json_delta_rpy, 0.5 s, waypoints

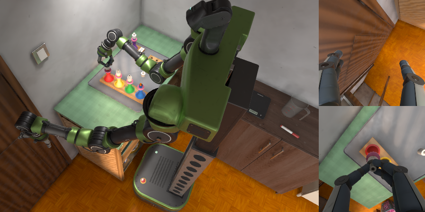R 636 -267 177, 1 0 -100, -72 -69 0, 4, tips 0 -11 145, 12 10 146, -12 9 146. L 705 355 146, 47 10 -88, -86 -18 -48, 126, tips 0 75 145, 12 -74 147, -12 -74 147. Base. Camera 4 596 1325, 14 -53 -84, -92 -39 9

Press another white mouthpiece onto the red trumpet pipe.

{"right": {"position": {"x": 0.2, "y": 0.0, "z": -4.7}, "rotation": {"roll": 0.0, "pitch": 0.3, "yaw": 0.0}, "grip": 0.00, "thumb": {"thumb_x": 0.0, "thumb_y": 4.2, "thumb_z": -1.3}, "index": {"index_x": 0.0, "index_y": -3.0, "index_z": -1.1}, "middle": {"middle_x": 0.0, "middle_y": -3.8, "middle_z": -0.9}}, "left": {"position": {"x": 1.3, "y": -0.4, "z": -0.7}}, "base": {"forward": 0.1, "left": -0.1, "turn_left": 0.0}}
